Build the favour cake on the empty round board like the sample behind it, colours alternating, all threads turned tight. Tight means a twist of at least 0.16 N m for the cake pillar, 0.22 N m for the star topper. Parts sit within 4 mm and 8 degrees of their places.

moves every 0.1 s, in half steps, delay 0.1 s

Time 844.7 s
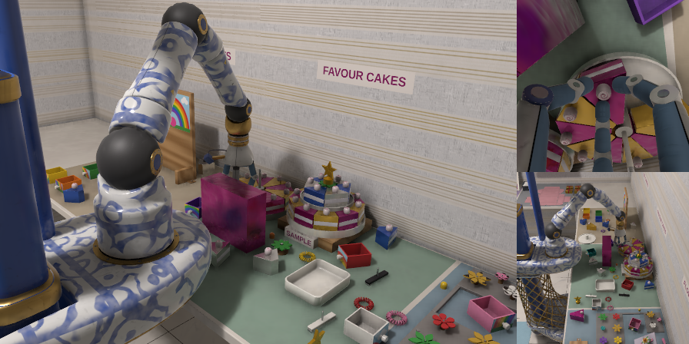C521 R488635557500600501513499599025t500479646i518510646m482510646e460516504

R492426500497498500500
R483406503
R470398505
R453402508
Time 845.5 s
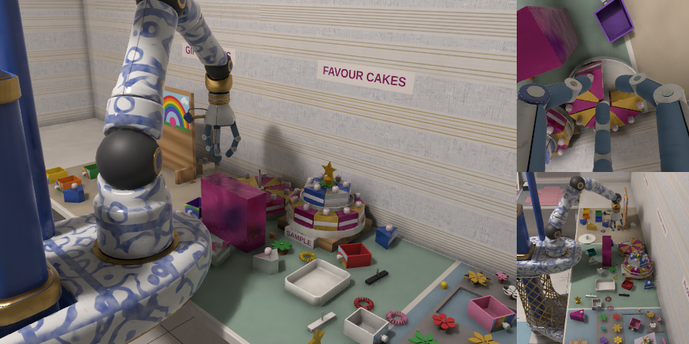C521 R468606561501600501512499599032t500476646i521512646m479512646e447502493

R387526519
R386526518
R387526519499498501500
R387526519
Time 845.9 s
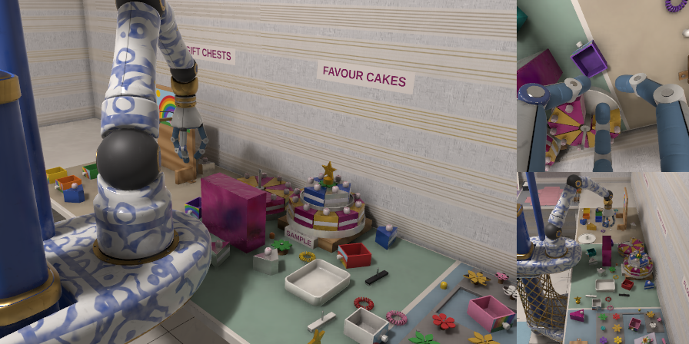C521 R445611564501600500511500599032t500476646i521512646m479512646e437506496

R387526519
R386526521
R386526521501498501500
R387526519
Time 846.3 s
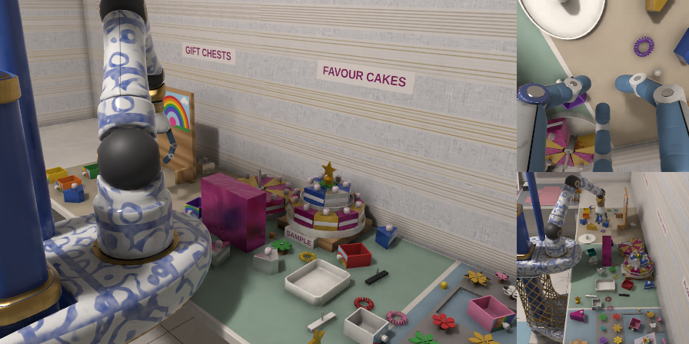C521 R424616568501600500510500599032t500476646i521512646m479512646e429510499

R389526518
R390526519
R397526518
R410526516
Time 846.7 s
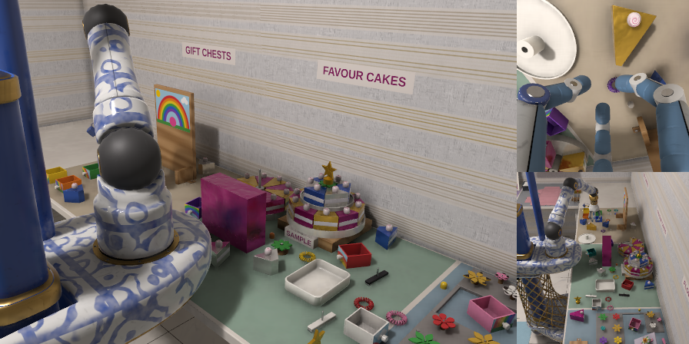C521 R400622572501600500509500600032t500476646i521512646m479512646e418519504

R434520511
R455514509
R477506503
hold
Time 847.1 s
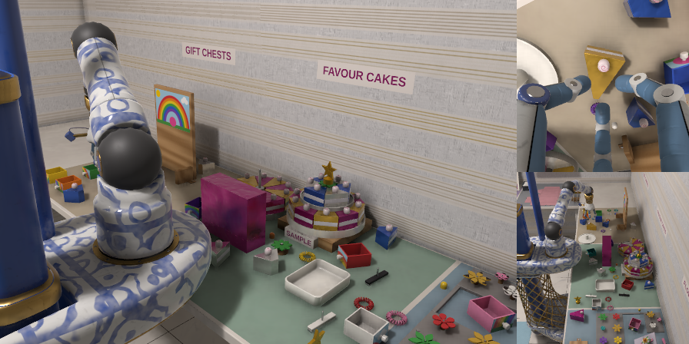C521 R385626575501600500509500600032t500476646i521512646m479512646e410527506

hold
hold
R500514497
R498530493500498500500t500502500i498499500m501499500
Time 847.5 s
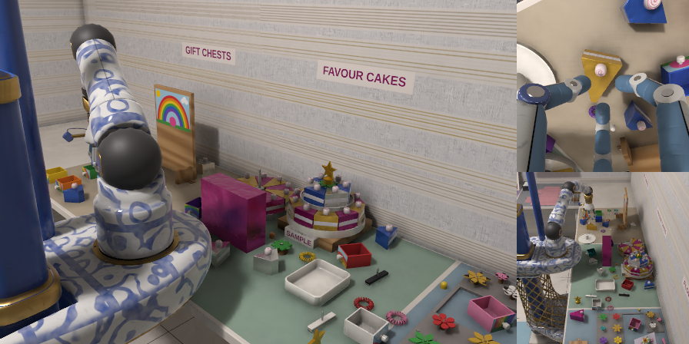C521 R384626575500600500509500600032t500476646i521512646m479512646e410527506

R498542493i497498499m502499499
R498542496t500505498i493496497m507496497
R500536497t500499500i500500501m500500501e490518504
R500528497t500502499i497498499m503499499e492514503
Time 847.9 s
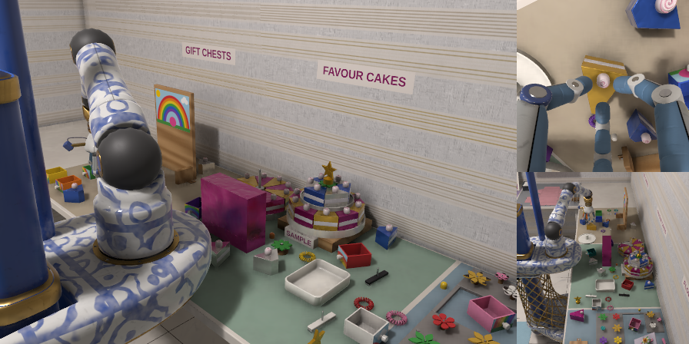C521 R384634574501600500508500600026t500479646i518510645m482510645e409531508

R500518500t500499502i502501502m498501502e496510504
R500510500t500502501i497498501m502499501e499506504
R500506500t500503501e499504501
Rt500505500i496498500m503498500e500502500
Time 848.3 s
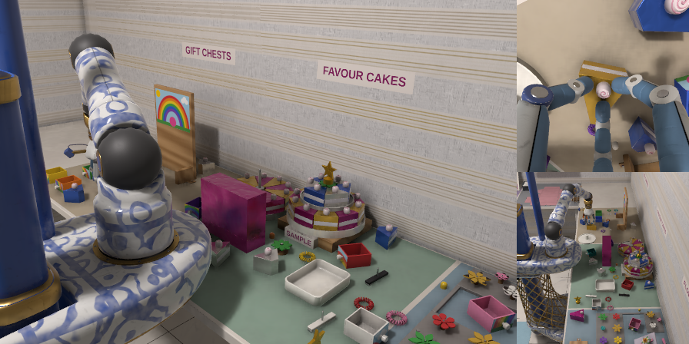C521 R384638574500600500509500600025t500479647i517510646m482510646e408533508

Rt500501500i499499500m501500500
Rt500504499i494497498m505497498
Rt500507497i490494495m510494496
Rt500510496i488493493m512493494
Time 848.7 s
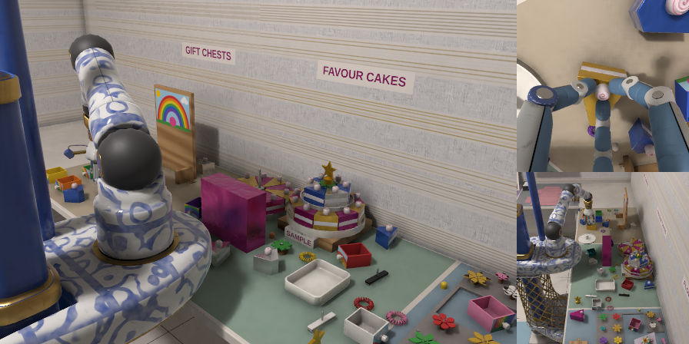C521 R384639574500600500508500600015t500484646i512507646m486508646e408533508

Rt500508496
hold
Ri490495495
hold
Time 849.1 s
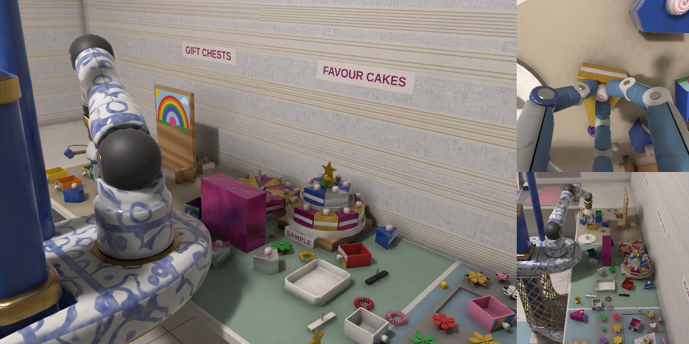C521 R384639574500600500508500600012t500485646i511506645m487507645e408533508

hold
R500476500
R506452500
R527432498
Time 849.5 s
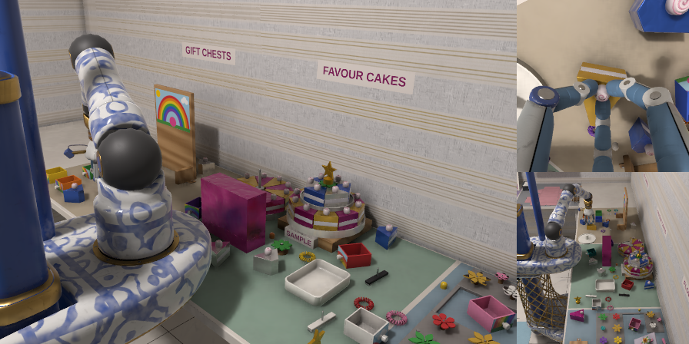C521 R384636574500600500508500600012t500485646i511506645m487507645e409530507

R555430497500502500500
R586450497500504500500
R609476496
R619490497499504499500
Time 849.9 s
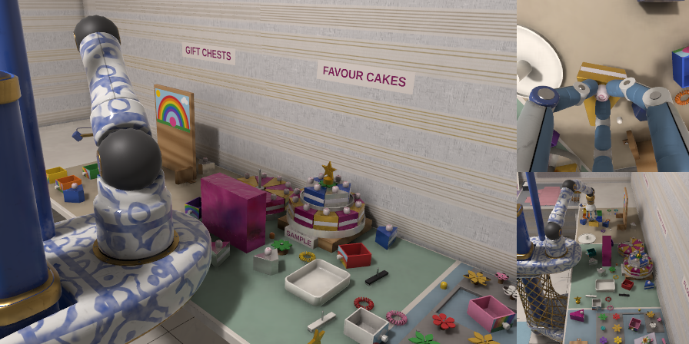C521 R394624573500600501510499600012t500485646i511506645m487507645e415522505

R622492497499504499500
R623492496499504499500
R623492496500504500500
R622492497500504500500
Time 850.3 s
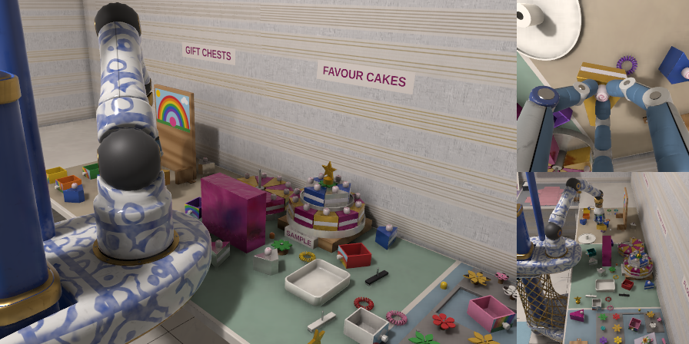C521 R423622573500600500513500599012t500485646i511506645m487507645e430515504

R620492496499504499500e548490502
R622492495499504499500e545494502
R620492496500504497500e551498502
R623492496500504497500e557502502
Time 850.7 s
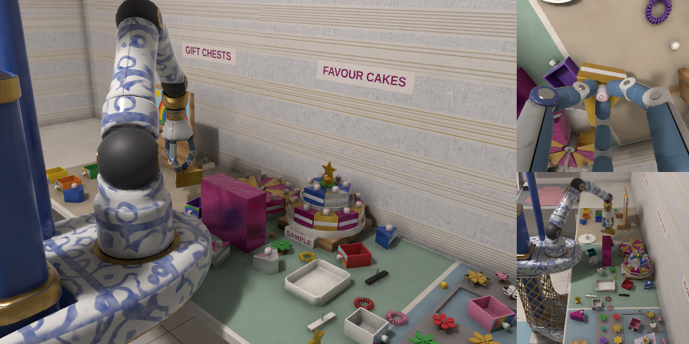C521 R448621572500600500516500599012t500485646i511506645m487507645e441513504

R622492497500504500500e555504503
R613496498500504500500
R599500498
R569510497
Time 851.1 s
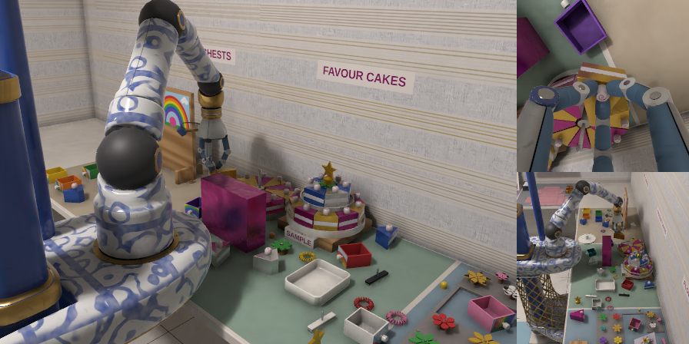C521 R470620572500600500518500598012t500485646i511506645m487507645e450514505

R542516499
R517512500
hold
hold
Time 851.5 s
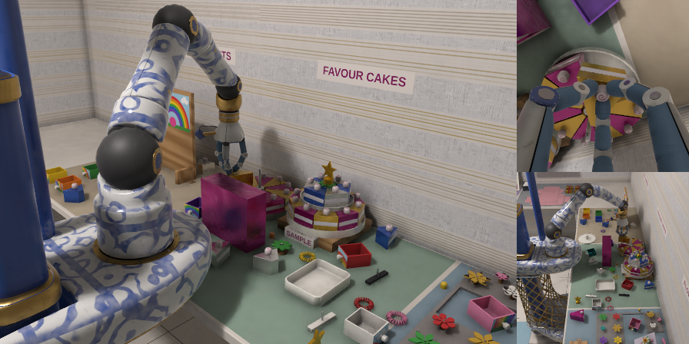C521 R481622571501600500518500598012t500485646i511506645m487507645e455517506

hold
R500506497499500499500
R501516496
R500530497499500499500
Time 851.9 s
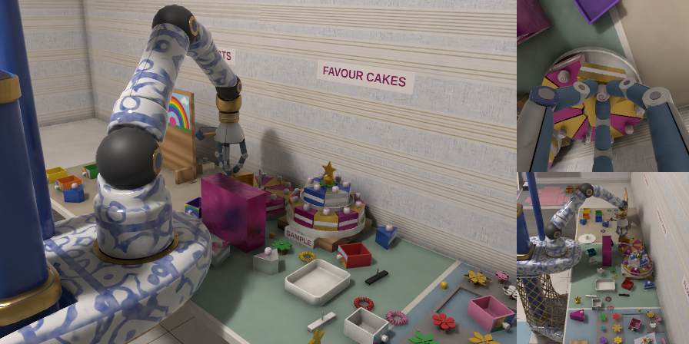C521 R481624571501600499518500598012t500485646i511506645m487507645e455518507

R500538500
R500540500
R500534500
R501522499
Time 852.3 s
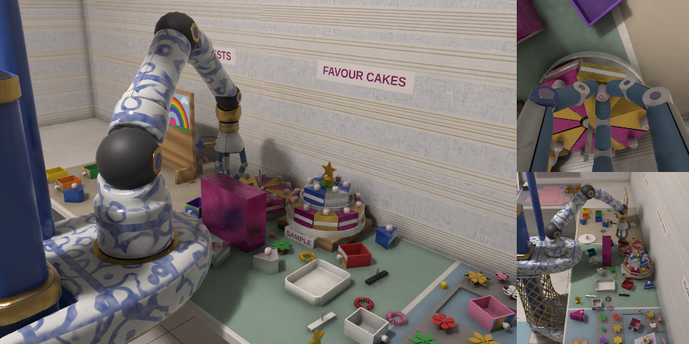C521 R481631571502600499518501598012t500485646i511506645m487507645e455521509

R503512497
R504506498
R501506499
R499508499
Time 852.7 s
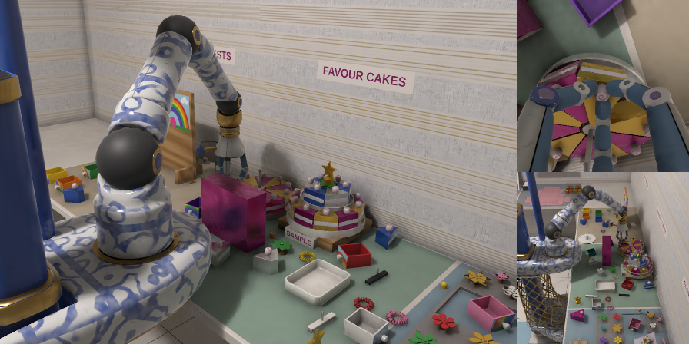C521 R481634570502600499518501598012t500485646i511506645m487507645e456522510

R497508497t500506498i493496497m508495496
R499506499t500502499i498499499m503498499
R500504500t500499500i501500500m499500500
Rt500499500i501501500m499501500
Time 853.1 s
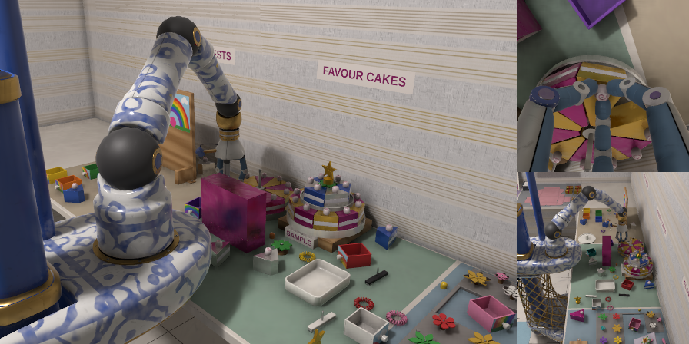C521 R481635570502600499518501598015t500484646i513507646m486508646e456523510

R500498500t500498500i501501500m498501500
Rt500498500i502501500m498501500
Rt500497500i502502500m498502500
Ri504502500m498501500
Rt500498500i504502500m498501500
R500496497t500498500
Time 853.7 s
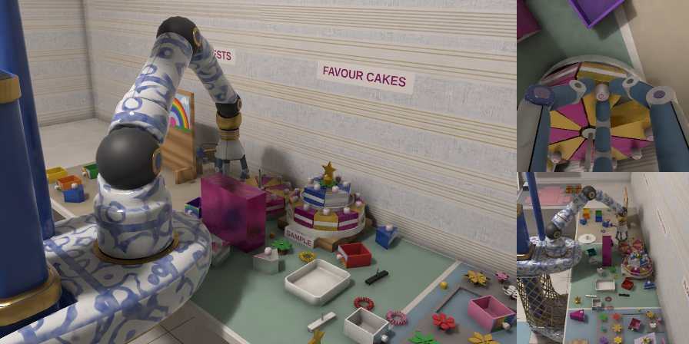C521 R481635570502600499518501598022t500481646i516509646m484510646e456523510

R500474497i502501501m498501501
R503448494t500497501i503502501m497502501
R509420479500504500500m497502501
R516406460500510500500t500497500
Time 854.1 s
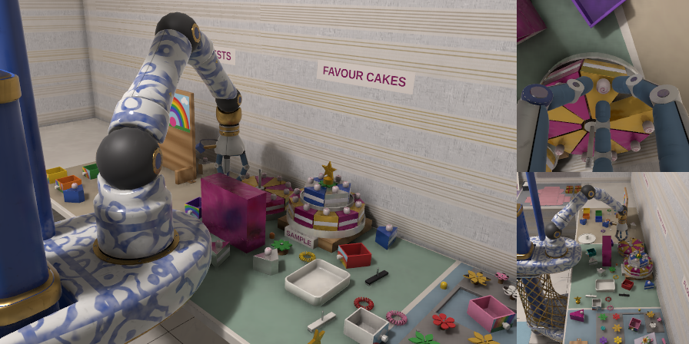C521 R481628569502600499518500598028t500478647i519511647m481511647e455517506

R527404437500514500500
R534414419500518500500i501501500
R540434403500520500500
R544454393499522501500
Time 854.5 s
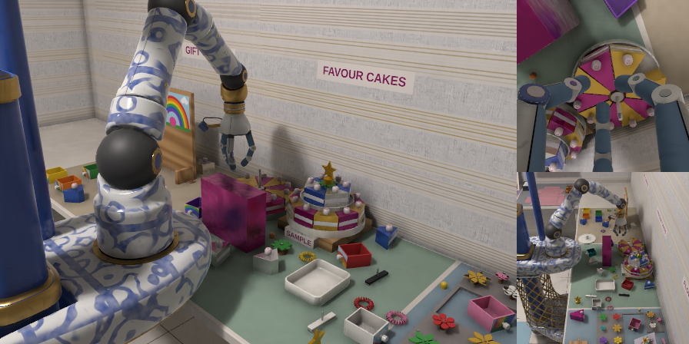C521 R486611558502600500527499596031t500476646i520512647m480512647e455505495

R549474386499524501500
R548490383497526500500
R548498383497526500500
R548502380497526500500
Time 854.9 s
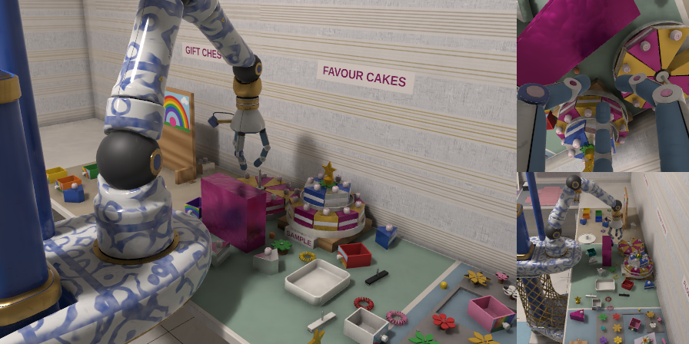C521 R497604532501600500545499589032t500476646i521512647m480512647e457494477

R550502379500524500500
R548502383500524500500
R550504382499526501500
R548508383497526500500
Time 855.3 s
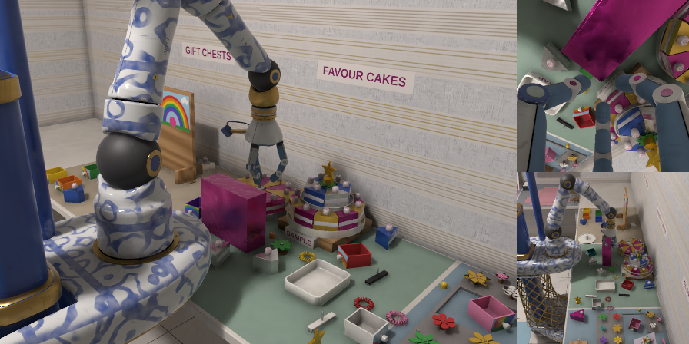C521 R506605510501600501559499581032t500476646i521512647m480512647e458490468

R547514384497524500500
R548518383499524499500e518500484
R550522384500526500500e522504491
R549522386499526501500
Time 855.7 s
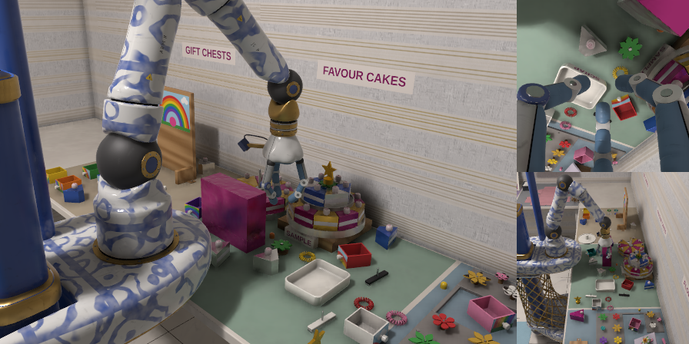C521 R517608483501600501574499567032t500476646i521512647m480512647e462489461

R549522386497524500500
R550522384499524499500
R549522386499524499500
R548522383499526499500
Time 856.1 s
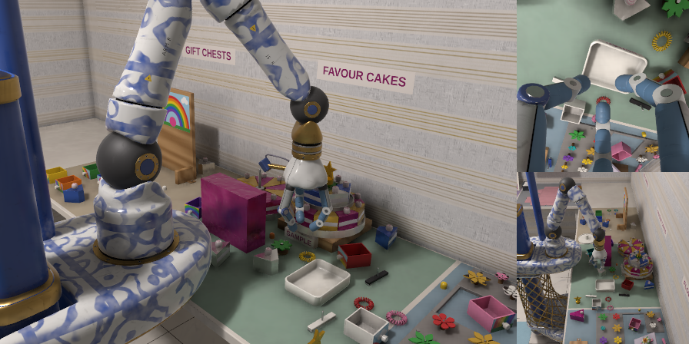C521 R526612462500600500584499555032t500476646i521512647m480512647e469491459

R547522384500526500500
R547522384500524500500
R547522384497524500500
R549522386497524500500
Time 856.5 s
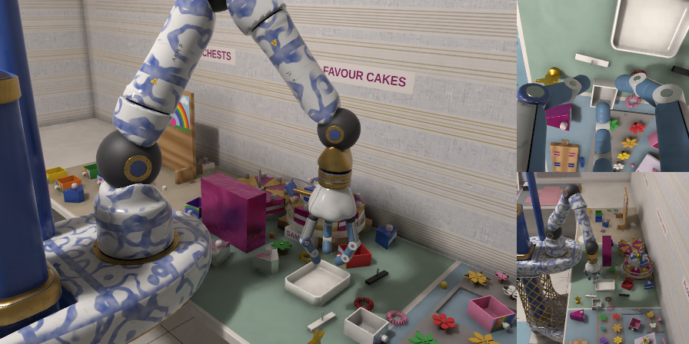C521 R536617437500600501592500539032t500476646i521512647m480512647e482496455

R549522386499520499500
R549524386499516499500
R544524393499512499500
R540524406
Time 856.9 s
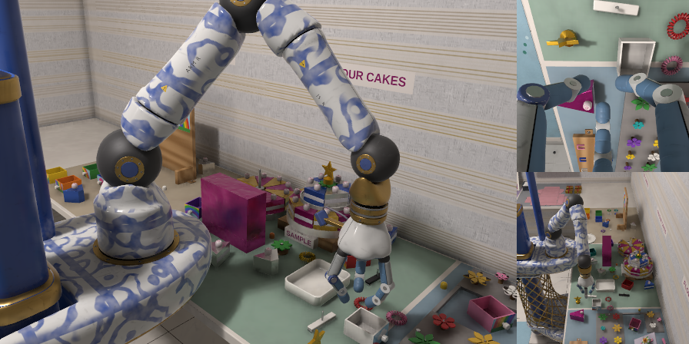C521 R546622413500600500597500525032t500476646i521512647m480512647e497504447

R531518427
R520512450
R511506477
hold
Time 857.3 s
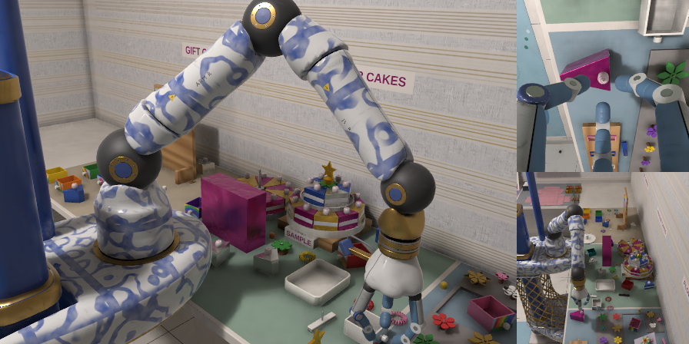C521 R553626396500600500597500522032t500476646i521512647m480512647e505512437

hold
hold
hold
hold
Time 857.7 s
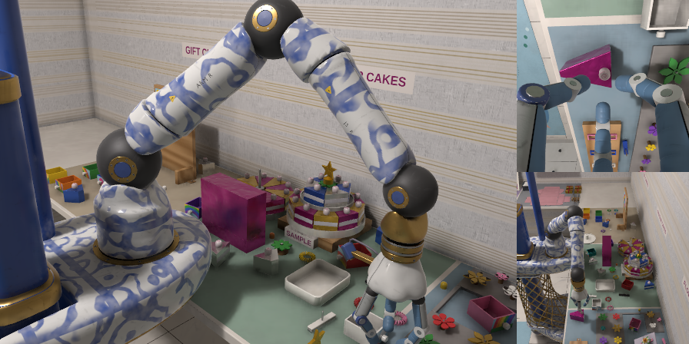C521 R553626396500600500597500523032t500476646i521512647m480512647e505512437

R499498501
hold
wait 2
R503516500500502500500e511512503
R506530500t500502500i498499500m501499500e520522500
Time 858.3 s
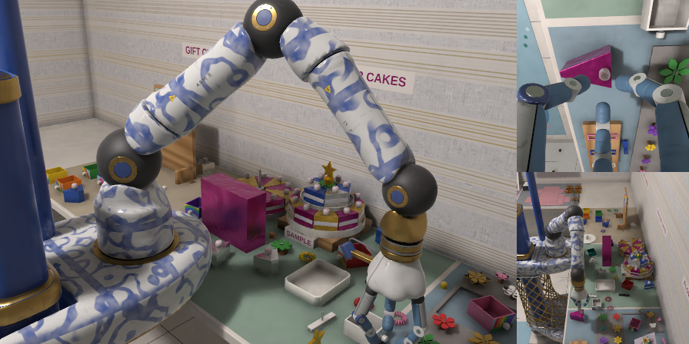C521 R553626396500600500597500523032t500476646i521512647m480512647e505512437

R506542500t500503499i496497498m504497498e523526494
R503542497t500502500i498499500m501499500e520524491
R501536499t500502500i497498499m504498499e517522491
R500528500t500505498i493496497m507496497e511516494
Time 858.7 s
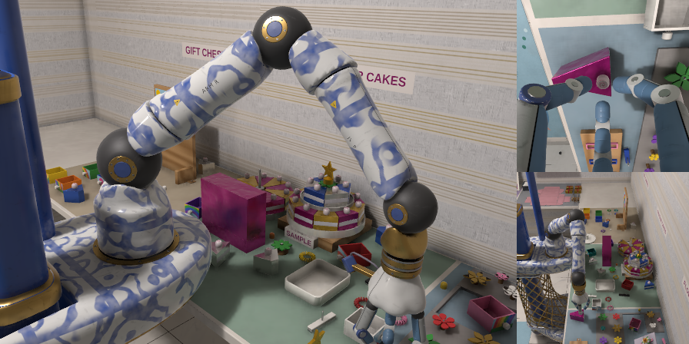C521 R554634396500600500598500522027t500478646i518510646m482510646e509516437

R500518500t500503500i497498500m503498500e507510496
R500512500t500503501i498499501m502499501e506508497
R500506500i499500502m501500502
Rt500503501
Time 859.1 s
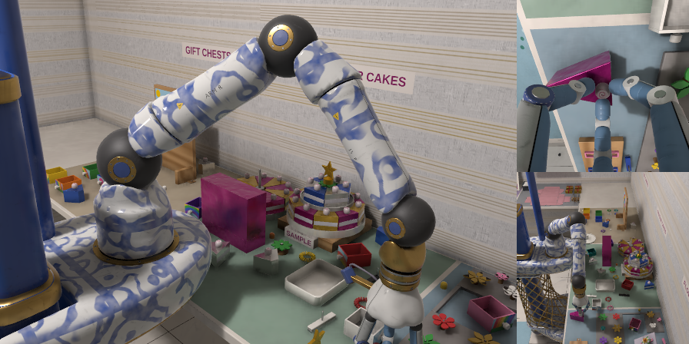C521 R554638396500600500598500522019t500482646i515508646m486508646e511519436

Rt500503498i496498498m504498498
Rt500507497i491495496m509495496
Rt500509495i488493493m512493493
hold
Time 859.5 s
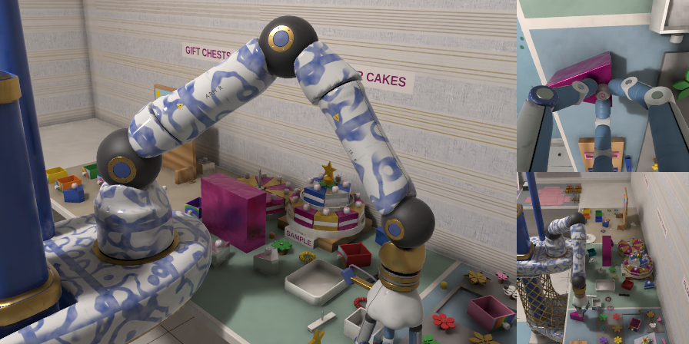C521 R554639396500600500598500522014t500485646i513508646m488507646e511519436

Ri490494494
Rt500507497
hold
hold
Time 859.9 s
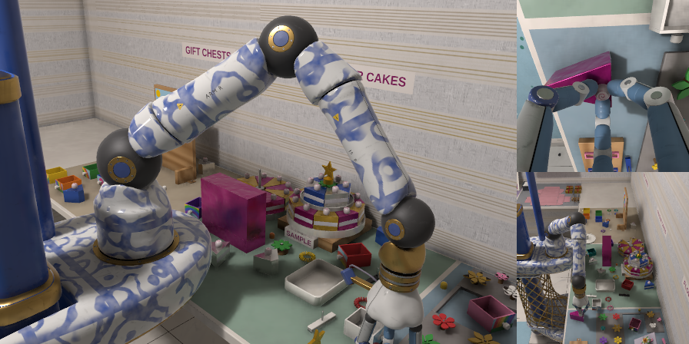C521 R554638396500600500598500522012t500485645i512507645m488506645e511519436

R500476500
R499448504501498501500
R491426524501492501500
R481422548500486500500
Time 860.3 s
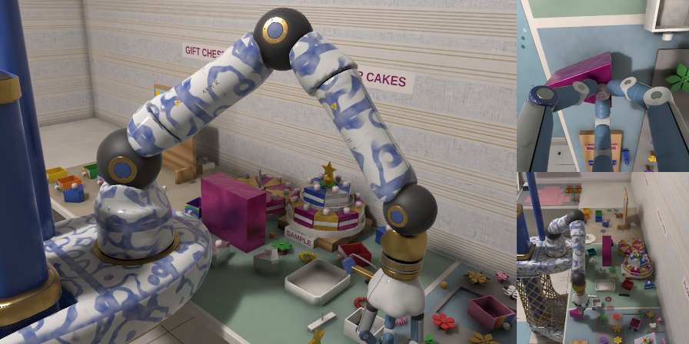C521 R554629398500600500597500524012t500485646i512507645m488506645e507513438

R469436578500476500500
R460454603501468501500
R457466611500464503500
R457468614500462503500
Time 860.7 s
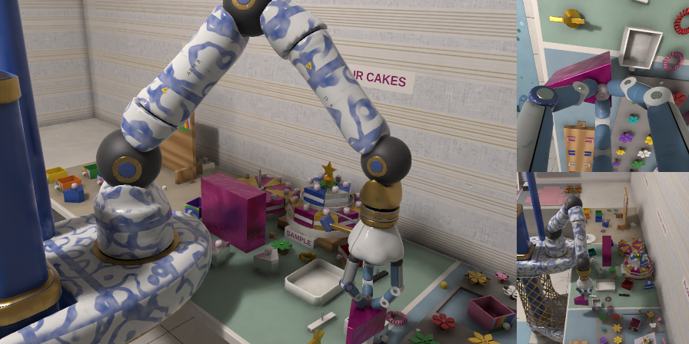C521 R547619414500600500592500540012t500485646i512507645m488506645e497504445

R457468617501462501500
R457468614501464501500
R457468614501464501500e433470530
R457466614501464501500e435474524
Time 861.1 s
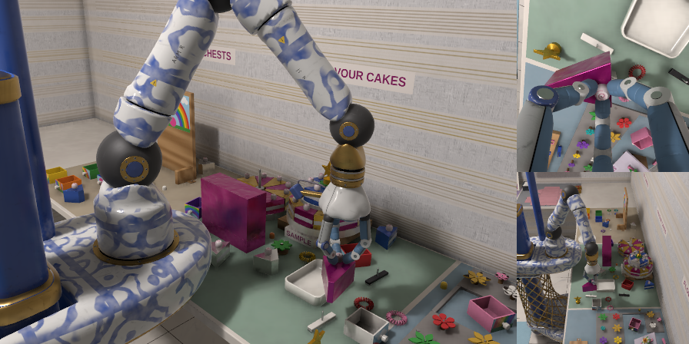C521 R537612441500600500576500565012t500485646i512507645m488506645e479494453

R456466616501464501500
R457468614501464501500
R457468614501464501500
R457468614501464501500
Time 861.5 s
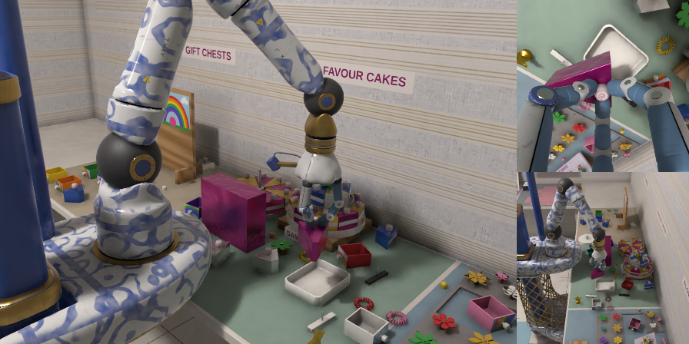C521 R529606462500600500559500581012t500485646i512507645m488506645e469490455

R457466614501464501500
R457466614501464501500
R459468613501464501500
R459470613501464501500
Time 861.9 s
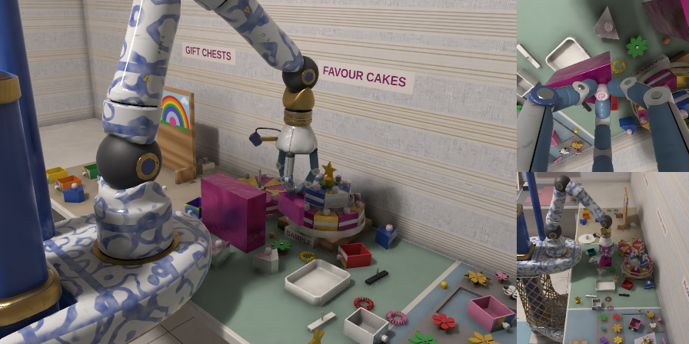C521 R519598489499600500532500595012t500485646i512507645m488506645e461488457

R457474614501464501500
R457480614501464501500
R457486617501464501500
R457492620503462500500
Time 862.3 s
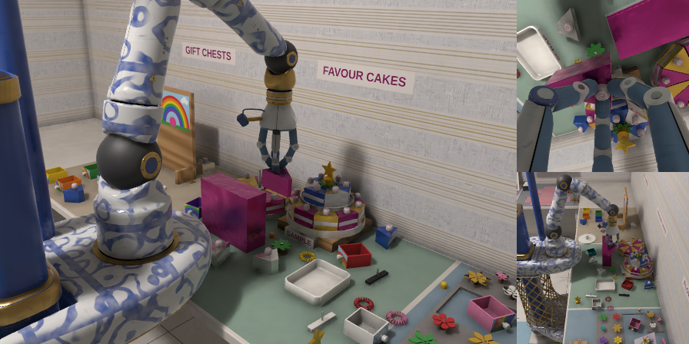C521 R511594510499600500510500599012t500485646i512507645m488506645e460489462

R456498618503462500500
R456502616503464500500
R456506618501464501500
R456510618501462501500
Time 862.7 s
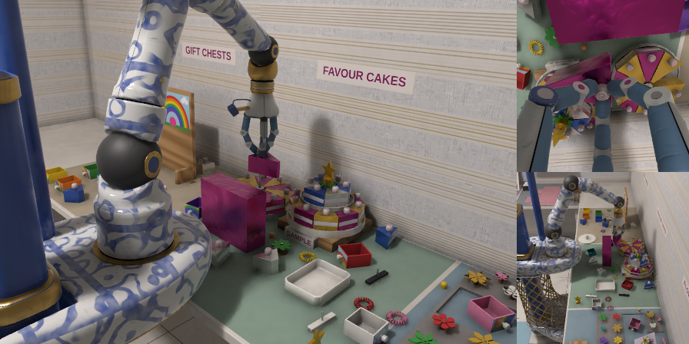C521 R501593535499600500483500599012t500485646i512507645m488506645e461493473

R459516615503464500500
R460522614503466500500e502548574
R459526615503470500500e499556579
R459530615503478500500
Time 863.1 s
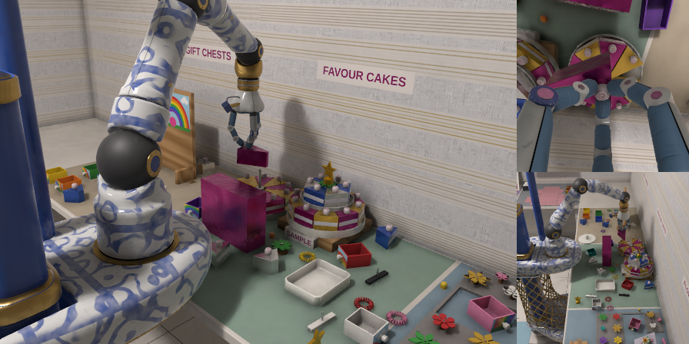C521 R492597559498600499458500591012t500485646i512507645m488506645e462502488

R461540610503488500500
R464554598
R477576570
R490590540
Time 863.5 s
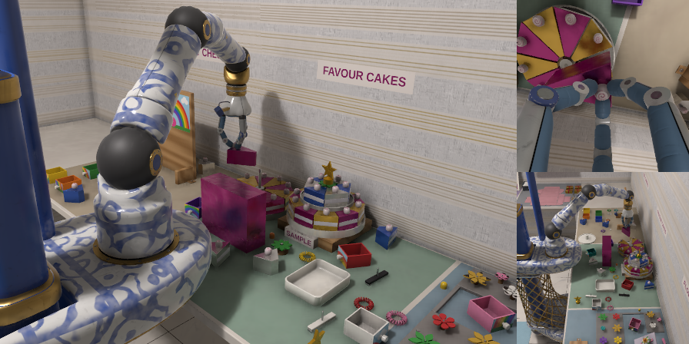C521 R483609582498600499451500587012t500485646i512507645m488506645e462521508

R498578517
R499556507
R501528501
hold
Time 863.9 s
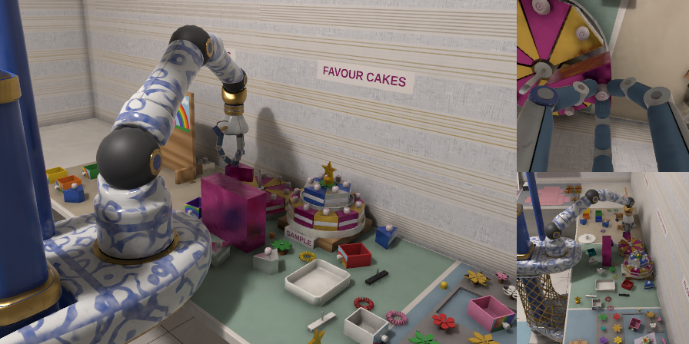C521 R482621585498600500451499587012t500485646i512507645m488506645e462527512

R501500499
hold
R500502500
R500510500499500499500
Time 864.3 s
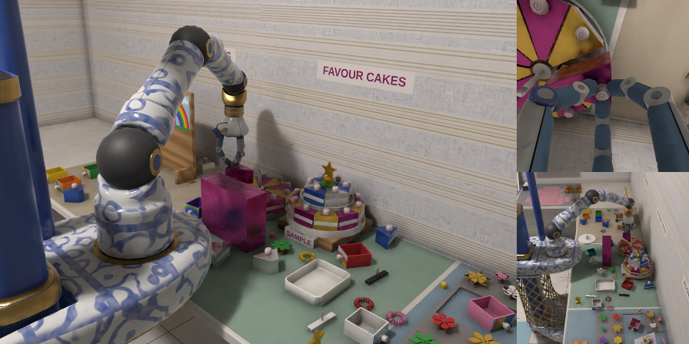C521 R482621585498600500451499587012t500485646i512507645m488506645e463528512

R500520500497498497500
R500534500
R500540500i491493495m510495495
R501542499
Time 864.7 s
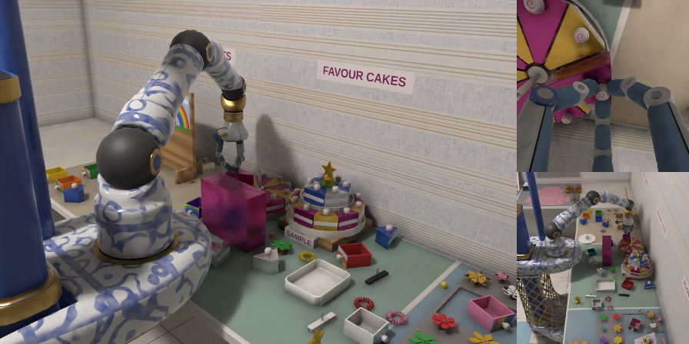C521 R483627585500600499450501587012t500485646i512507645m488506645e462530513

R501534499
R506522497
R510512496
R508508494
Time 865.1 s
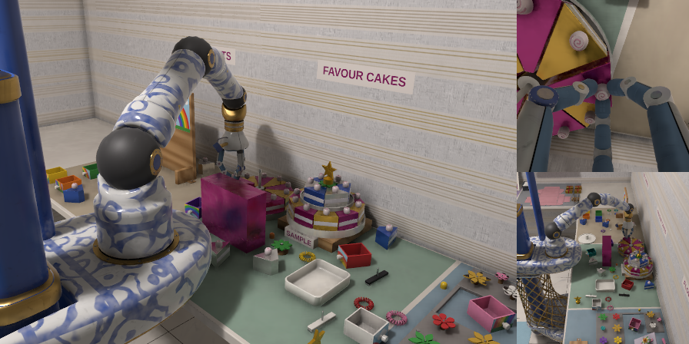C521 R483633584500600499450501587012t500485646i512506645m489506645e463534515

R503508497
R500506500
R499506501t500506497i492495496m507496496
R499506501t500502499i497498499m503499499
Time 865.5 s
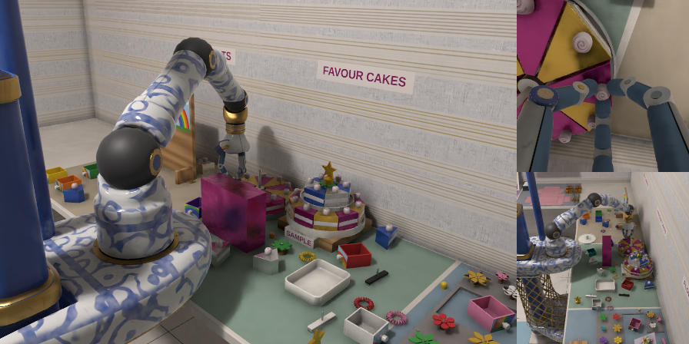C521 R484635584500600499450501587012t500485646i512506646m489506645e464534515

R499504501t500499500i501500500m499500500
Rt500499500i501501500m499501500
R500498500t500498500i502501500m498501500
Rt500498500i502501500m498501500
Rt500497500i502501500m498501500
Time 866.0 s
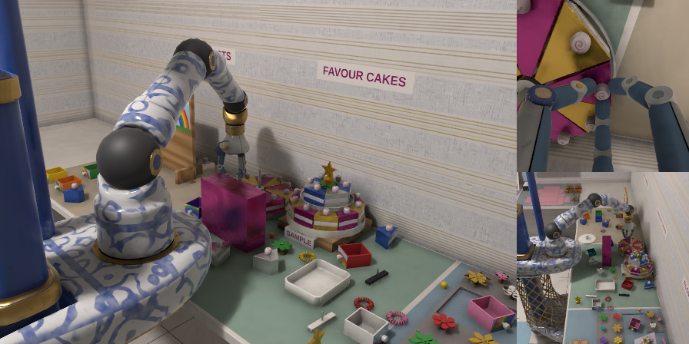C521 R484635584500600499450501587017t500482646i514508646m487507646e464535515

Rt500498500i503502500m497502500
Rt500498500m496502500
R499494499i502502500
R497478497m498502501
R490460493t500496501i503502501m496503501
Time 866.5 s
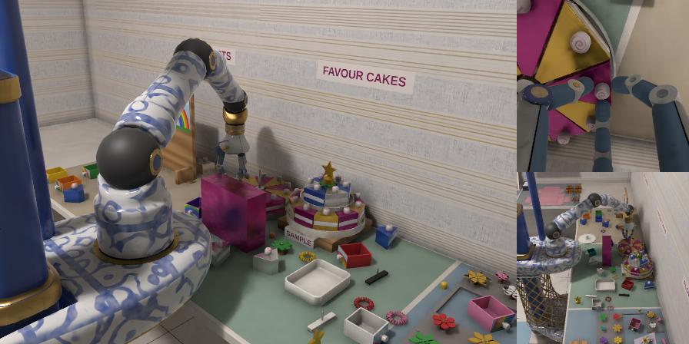C521 R484635584500600499450501587024t500479646i517510646m483510646e464535515

R464456480t500492501i507504501m493505501
R434464462
R413480450i505503500
R403494443e444442469
